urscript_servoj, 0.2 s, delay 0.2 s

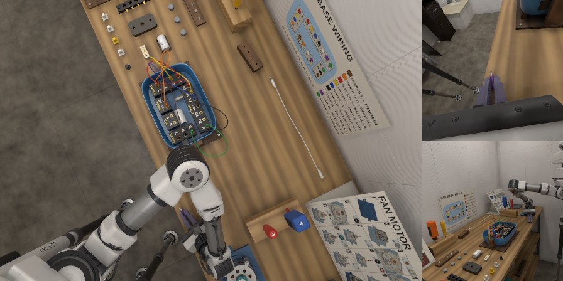R joints 6 104 123 130 -105 -99 -28, 437 -132 871, 15 75 -65, 98 -20 0, 8. Torso joints 672. Base. Camera 621 -109 1943, 8 5 -100, 58 -82 0
servoj([0.1012, 1.8181, 2.1382, 2.2751, -1.8321, -1.7354, -0.4883])
rq_move(236)
set_torso([0.672])
set_base([0.000, 0.000, 0.0000])

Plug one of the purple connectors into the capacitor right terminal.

servoj([-0.1175, 1.9952, 1.8942, 2.3362, -1.9728, -1.7344, -0.3822])
rq_move(255)
set_torso([0.673])
set_base([0.000, 0.000, -0.0004])
